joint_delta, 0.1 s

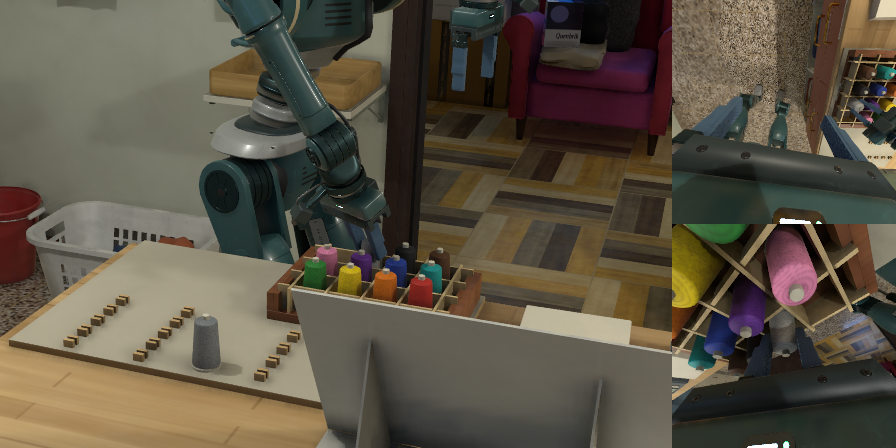R joints -50 124 -3 107 -19 23 79, 373 -353 93, 13 42 -90, -95 30 0, 33. L joints 104 2 -89 84 -76 92 -97, 410 -75 324, 0 0 -100, 0 -100 0, 110. Torso joints 466. Base. Camera 1154 -1819 772, -47 81 -36, 86 51 3

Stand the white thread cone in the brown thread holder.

R491498506497500497498467 B500500500
